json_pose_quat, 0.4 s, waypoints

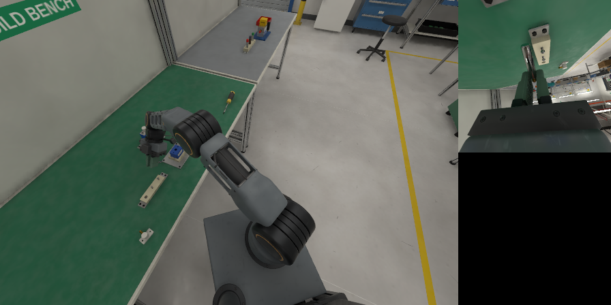R 468 371 95, -53 36 -77, -63 -77 7, 11. Base. Camera 9 149 737, 55 -15 -82, -26 -97 0
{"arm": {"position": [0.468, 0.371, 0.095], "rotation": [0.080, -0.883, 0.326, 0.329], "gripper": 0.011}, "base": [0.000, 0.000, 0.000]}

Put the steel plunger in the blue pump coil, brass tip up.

{"arm": {"position": [0.532, 0.299, 0.127], "rotation": [0.197, -0.799, 0.376, 0.426], "gripper": 0.000}}
